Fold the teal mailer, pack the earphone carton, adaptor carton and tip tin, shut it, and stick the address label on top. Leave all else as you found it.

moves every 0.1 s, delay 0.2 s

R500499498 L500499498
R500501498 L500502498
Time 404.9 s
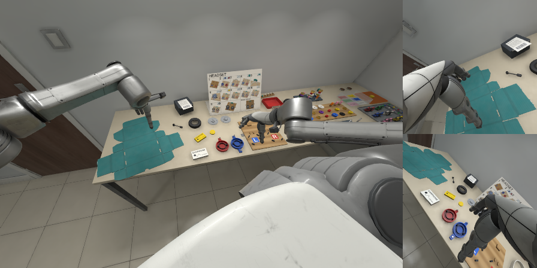C549 R559620357500600500444500583104t509490633i525612635m507613635r489613631e641544285 L433609372500600500556500417104t509510633i525388635m506387635r489387631e390546285

R499508499e499509503 L500508498e502510501
R499516499e499518503 L500516499e501519501
R500522499e500523502 L499523499e501525501
R500526499e500525502 L499526499e502526501
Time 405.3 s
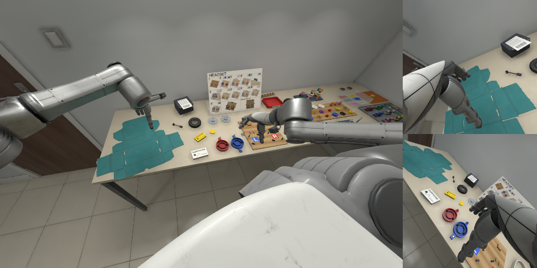C549 R559620357500600500444500583104t509490633i525612635m507613635r489613631e641543285 L433610372500600500556500417104t509510633i525388635m506387635r489387631e390545285

R500526499e499526503 L500526498e501525501
R500523498e500524502 L500523498e501524501
R500520498e500521502 L500520498e501523501
R500514498e500517501 L500514498e501520501
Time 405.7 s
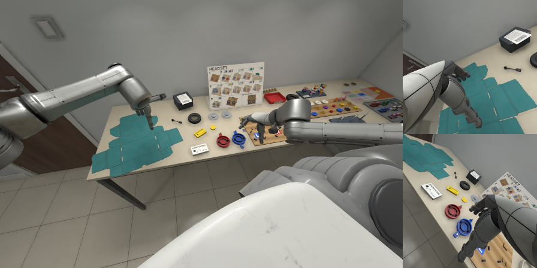C549 R559621357500600500444500583104t509490633i525612635m507613635r489613631e641544285 L433611372500600500556500417104t509510633i525388635m506387635r489387631e390545285

R499507498 L500506499
hold
hold
R500499499
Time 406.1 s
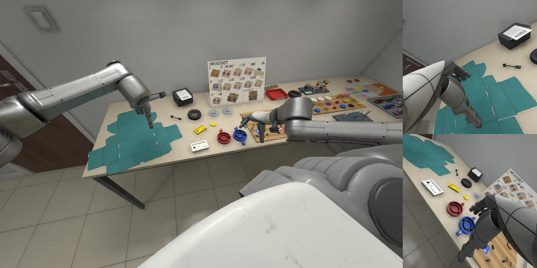C549 R559620357500600500444500583104t509490633i525612635m507613635r489613631e641544284 L433609372500600500556500417104t509510633i525388635m506387635r489387631e390546285

hold
R500499499
B505505496
B514515487
B525526476
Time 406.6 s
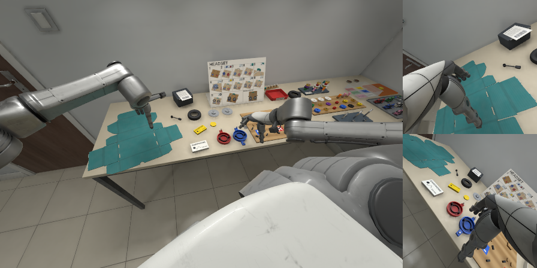C549 R559620357500600500444500583104t509490633i525612635m507613635r489613631e641544285 L433610372500600500556500417104t509510633i525388635m506387635r489387631e390546285

B532534469
L495501499 B536538466
B535536468
B529530473
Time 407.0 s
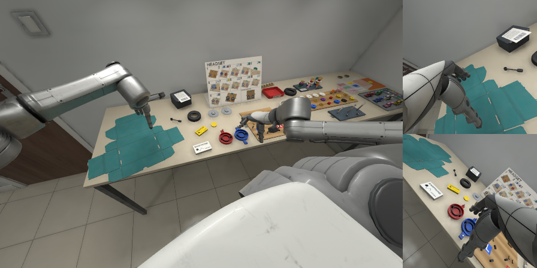C549 R558620357500600500444500583104t509490633i525612635m507613635r489613631e642545287 L432610372500600500556500417104t509510633i525388635m506387635r489387631e391546283

B519520481
B508508492
hold
hold
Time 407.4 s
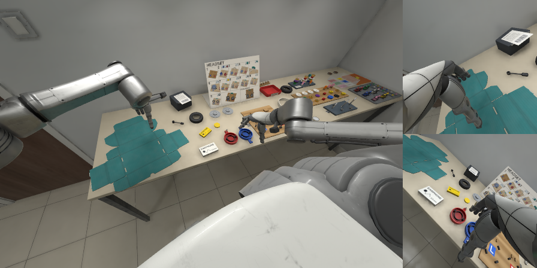C549 R560620357500600500444500583104t509490633i525612635m507613635r489613631e643544284 L434610372500600499556499417104t509510633i525388635m506387635r489387631e393546284

hold
hold
hold
hold
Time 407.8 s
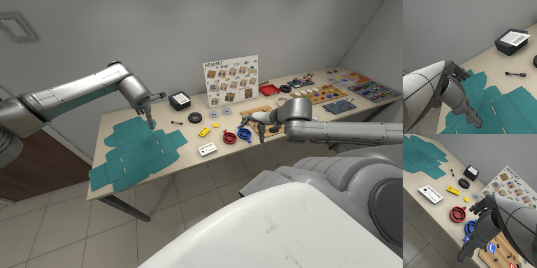C549 R558620357500600500444500583104t509490633i525612635m507613635r489613631e640545285 L433609372500600500556500417104t509510633i525388635m506387635r489387631e389546285

hold
hold
L500499498
L500501497500499498500
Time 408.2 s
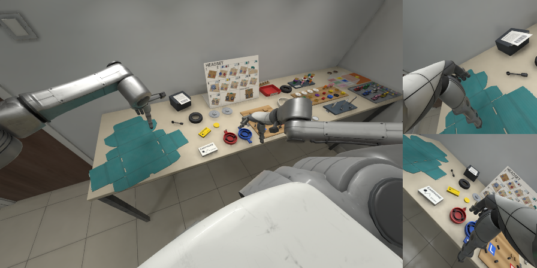C549 R559620357500600500444500583104t509490633i525612635m507613635r489613631e641544285 L433610372500600500556500417104t509510633i525388635m506387635r489387631e390546285

L503503495499498495500
L507504492498497491500e497503498
L511505489498496488500e496503497
L514505486497494485500e495506496
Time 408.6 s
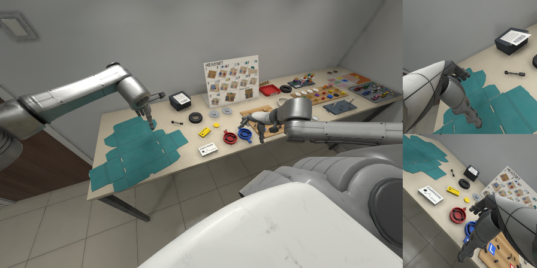C549 R559620357500600500444500583104t509490633i525612635m507613635r489613631e641544285 L434611371505600498558496419104t509510633i525388635m506387635r489387631e390547285

L516506483495493481500e493510494
L518505481494491478500e491512492
L521502480493489475500e489512490
L523499478492486472500e488512489
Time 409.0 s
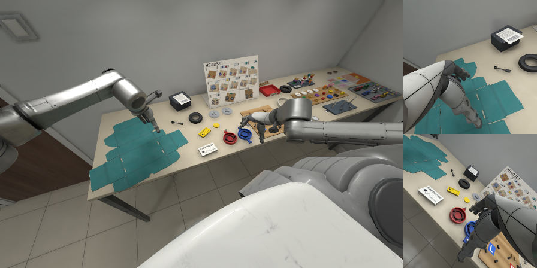C549 R559620357500600500444500583104t509490633i525612635m507613635r489613631e641545285 L442614365530595494562476425104t509510633i525388635m506387635r489387631e386550282

L524494478490483469500e487514487
L524488478488482467500e486515485
L522482480485480465500e485515483
L518477482483477463500e485517482
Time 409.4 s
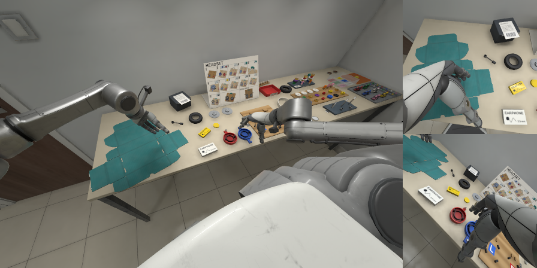C549 R559620357500600500444500583104t509490633i525612635m507613635r489613631e641545285 L454612356568573495559441445104t509510633i525388635m506387635r489387631e381555277

L512471486480475462500e484518479
L506466490477474461500e485517479
L501463493475474460500e485517477
L497461495474476461500e486515477
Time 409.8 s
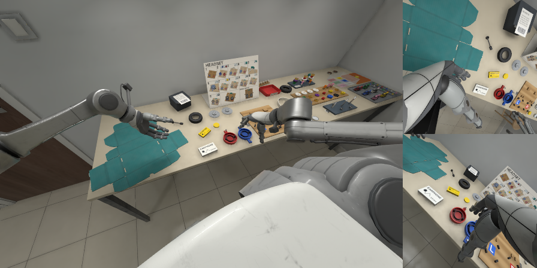C549 R559620357500600500444500583104t509490633i525612635m507613635r489613631e641544285 L463599350595528512529406483104t509510633i525388635m506387635r489387631e374560269

L494461496473480463500e488510480
L492463496472483464500e489506482
L490466498471484465500e490504484
L484468503472484466500e490503483
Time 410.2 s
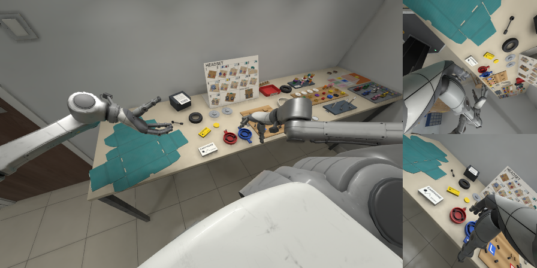C549 R559620357500600500444500583104t509490633i525612635m507613635r489613631e641544285 L461581350589485542473407524104t509510633i525388635m506387635r489387631e368565260

L473469511473481467500e489501481
L458470520474477468500e488499479
L443474527476472470500e487497477
L432483527476469473500e487498474
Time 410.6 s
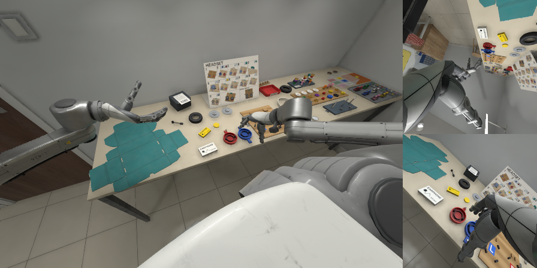C549 R559620357500600500444500583104t509490633i525612635m507613635r489613631e641544285 L451566355562472574426447542104t509510633i525388635m506387635r489387631e363565252

L427495522474469476500e487497472
L429508513471471477500e488496472
L435521502470474479500e489496472
L444530491468477481500
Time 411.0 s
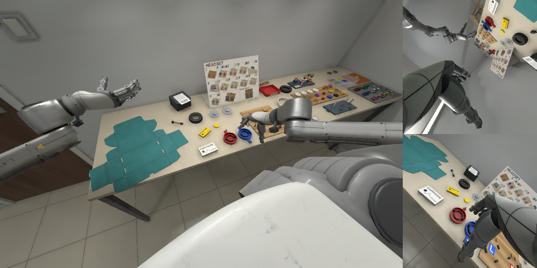C549 R559620357500600500444500583104t509490633i525612635m507613635r489613631e641544285 L420562368514491599401494514104t509510633i525388635m506387635r489387631e357562242

L454537481467480482500e492496475
L465540472468483483500e493496475
L476542464468487485500e494495477
L485539459468490486500e495493480
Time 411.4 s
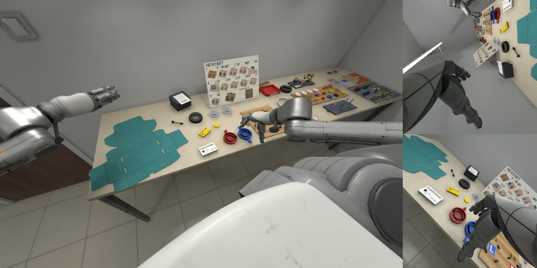C549 R559620357500600500444500583104t509490633i525612635m507613635r489613631e641544285 L396579363487539591405520478104t509510633i525388635m506387635r489387631e353559230

L494535455469493486500e495490480
L501531452471495487500e496490482
L506526451473497489500e497491484
L509520452475499490500e498493487
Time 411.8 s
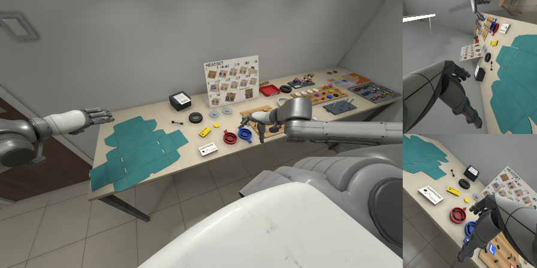C549 R559620358500600500444500583104t509490633i525612635m507613635r489613631e641544285 L391597344489578562414524454104t509510633i525388635m506387635r489387631e350556220

L511515455478501491500
L511511458480501492500
L511507462483501493500
L510504468486502494500
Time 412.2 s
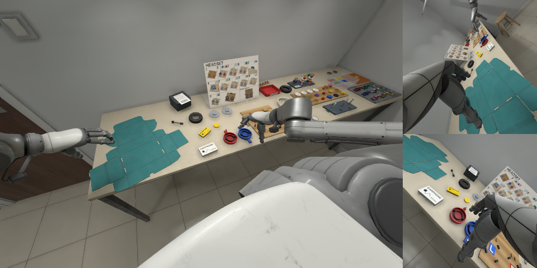C549 R559620358500600500444500583104t509490633i525612635m507613635r489613631e641544285 L396607322501595531418519446104t509510633i525388635m506387635r489387631e349553212

L508502474488502495500
L507501481491502496500
L505500487495501498500
L502500493497500499500
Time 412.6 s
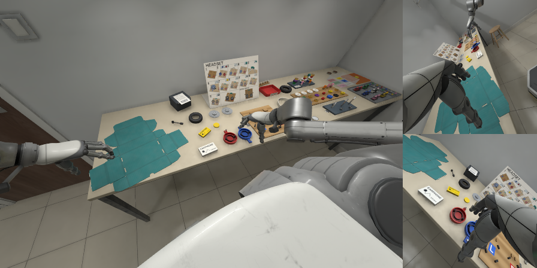C549 R559620358500600500444500583104t509490633i525612635m507613635r489613631e641544286 L400609309510599512418515444104t509510633i525388635m506387635r489387631e349551208

hold
hold
hold
L500499499
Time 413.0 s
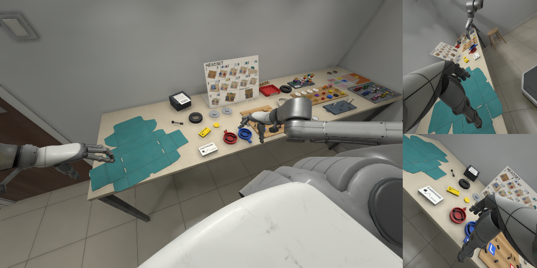C549 R559620358500600500444500583104t509490633i525612635m507613635r489613631e641544286 L401609306511599508418514444104t509510633i525388635m506387635r489387631e349550208

L500498498
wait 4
R499499499
R497501499500499500500e499504504
R496502500499498501500e499508504
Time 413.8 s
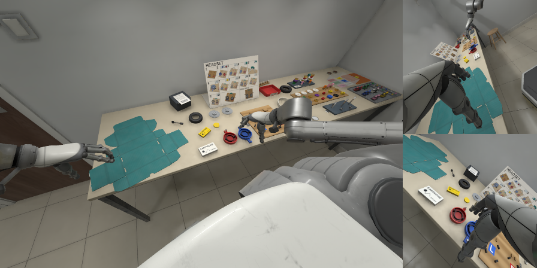C549 R559620358500600500444500583104t509490633i525612635m507613635r489613631e641544285 L401609306511599508418514444104t509510633i525388635m506387635r489387631e349550207

R494504501499498502500e499510506
R492505501499497502500e498512507
R489506501499496502500e497513510
R486507501498495502500e497516511
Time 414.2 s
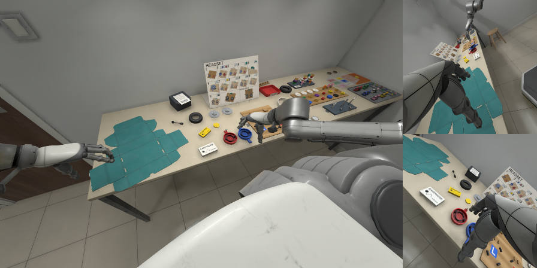C549 R557621358499600499442500581104t509490633i525612635m507613635r489613631e641547287 L401609306511599508418514444104t509510633i525388635m506387635r489387631e349550207

R484508501498494503500e495519513
R481508501498493504500e494520514
R477508501498492504500e493520517
R474508502498491504500e490522521
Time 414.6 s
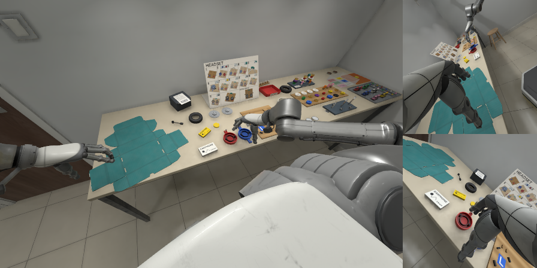C549 R551625359496600496436501577104t509490633i525612635m507613635r489613631e639554291 L401609306511599508418514444104t509510633i525388635m506387635r489387631e349550207

R471508502498490504500e489523522
R468507501498488504500e487521525
R465505500498487505500e484521527
R462503499499486505500e482520529
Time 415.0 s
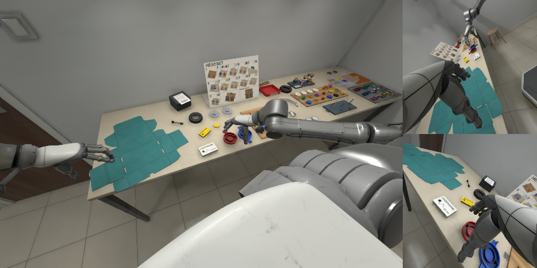C549 R539629360491599491426499567104t509490633i525612635m507613635r489613631e636563299 L401609306511599508418514444104t509510633i525388635m506387635r489387631e349550207

R460502498499485505500e480518531 L500499498
R458500497499484505500e477517533
R457497496500483505500e475514534
R457495495501482505500e473510535
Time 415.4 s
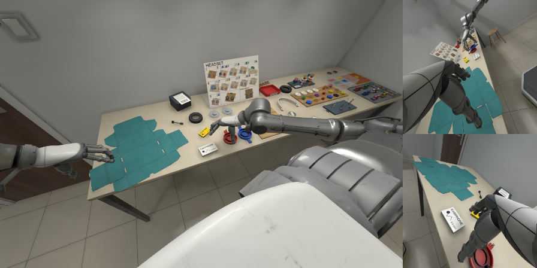C549 R523631360487598486414496550104t509490633i525612635m507613635r489613631e628572312 L401609306511599508418514444104t509510633i525388635m506387635r489387631e349550207

R457493494502482505500e472506535
R458491493502482504500e471502535
R461489493502482504500e469499534
R463487492502481504500e469495533
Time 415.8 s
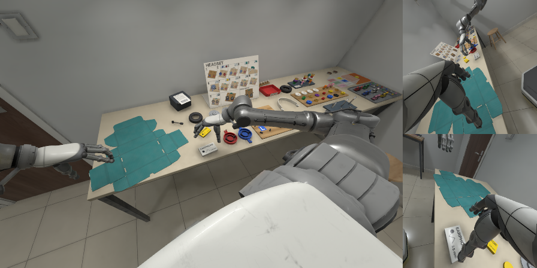C549 R504630358485598484404489525104t509490633i525612635m507613635r489613631e617576327 L401609305511599508418514444104t509510633i525388635m506387635r489387631e349550207

R465486491503482503500e468492532
R467485491504483503500e468489530
R470485492504483502500e470486528
R474485492504484502500e469484526
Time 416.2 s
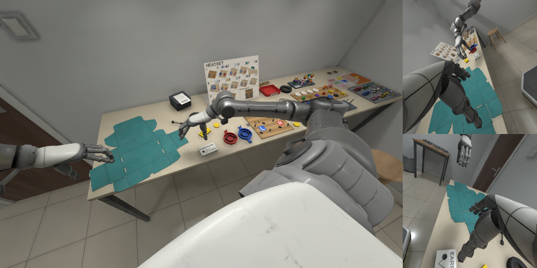C549 R487625354485597483401485497104t509490633i525612635m507613635r489613631e603574341 L401609305511599508418514444104t509510633i525388635m506387635r489387631e349550207

R477485492504485502500e473483522
R480485493504487502500e474483519
R482485493503488501500e475480518
R485486494503489501500e477481515
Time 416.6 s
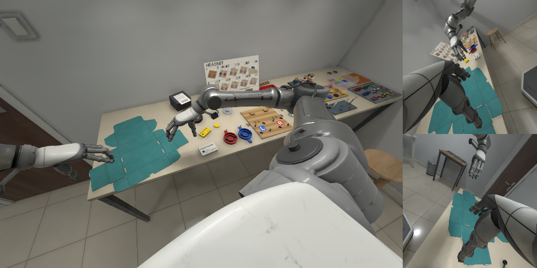C549 R476619351487598486405483472104t509490633i525612635m507613635r489613631e591567352 L402609305511599508418514444104t509510633i525388635m506387635r489387631e349550207

R487487496504490501500e481483512
R490489496503491500500e483486510
R492489496503492500500e483485509
R493490497503494500500e487486507
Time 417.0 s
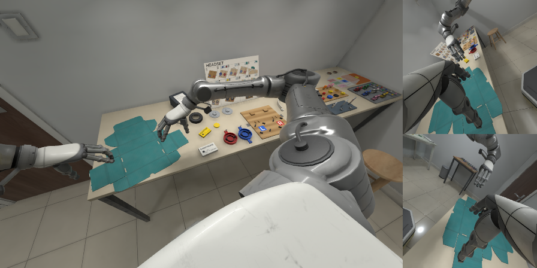C549 R468614349487599489412484455104t509490633i525612635m507613635r489613631e582558358 L402609305511599508418514444104t509510633i525388635m506387635r489387631e349550207

R495492498502496500500e490490505
R497494498501497501500e493493503
R498497498501498500500e494495503
R499498499500499500500
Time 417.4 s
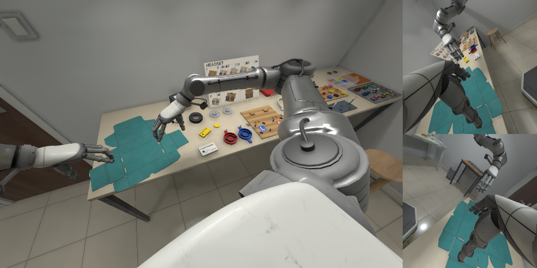C549 R465610349489599492417486446104t509490633i525612635m507613635r489613631e577552361 L402609305511599508418514444104t509510633i525388635m506387635r489387631e349550207

R500499499500499500500
hold
hold
hold
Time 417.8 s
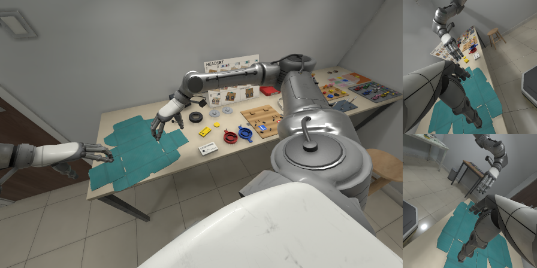C549 R464608348489599492418486444104t509490633i525612635m507613635r489613631e576549362 L402608305511599508418514444104t509510633i525388635m506387635r489387631e349549206

R501499499
hold
R502498498
hold
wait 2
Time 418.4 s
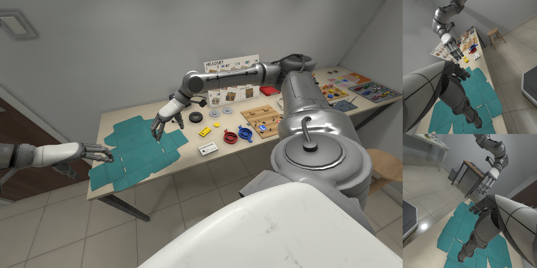C549 R465608348489599492418486444104t509490633i525612635m507613635r489613631e576549362 L402608305511599508418514444104t509510633i525388635m506387635r489387631e349549206

Lm500501500
Li498500500m499513501r500507501
Li495500500m499546486r499535497
Li493500500m499557464r499565471
Li494500499m501545452r500556448
Li498500500m501519465r500529447
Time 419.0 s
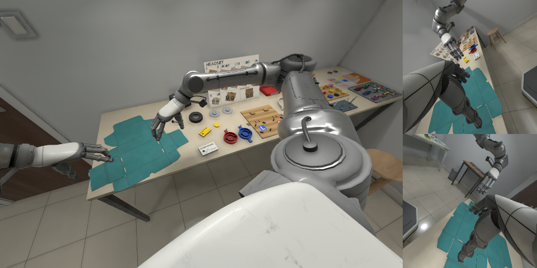C549 R465608348489599492418486444104t509490633i525612635m507613635r489613631e576549362 L402608305511599508418514444096t509510633i523388635m506408634r488400632e349549206

Li498498499m501505485r501506474
Li499497499m500502492r501501493
Lm500501494r501500496
Rm500499500
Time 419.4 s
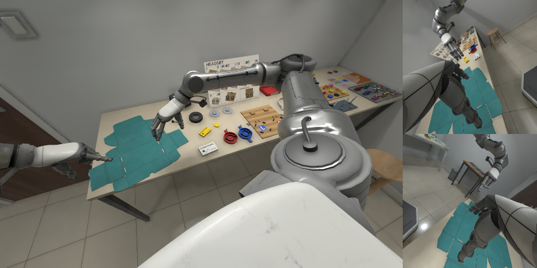C549 R465608348489599492418486444104t509490633i525612635m507613635r489613631e576549362 L402608305511599508418514444073t509510633i517389635m506452586r489457576e349549206

Ri498500500m499487501r500493501
Ri495500500m498454486r499465497
Ri493500499m499443464r500436471
Ri494500499m501455452r501444448
